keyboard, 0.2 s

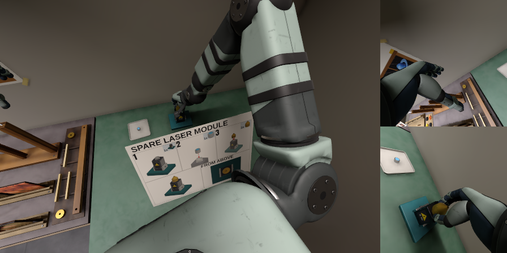R -48 575 420, 0 100 -1, -61 1 80, 22, tips 12 22 104, 20 58 105, 5 57 105, -8 35 48. L -412 259 244, 0 100 0, 48 0 -88, 81, tips 13 10 103, 18 -89 104, 3 -89 105, -11 -90 102. Base. Head -29 60. Camera 684, 0 87 49, 100 0 0

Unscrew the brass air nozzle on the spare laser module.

R> a1 q23 x15 ring 0 1 -1
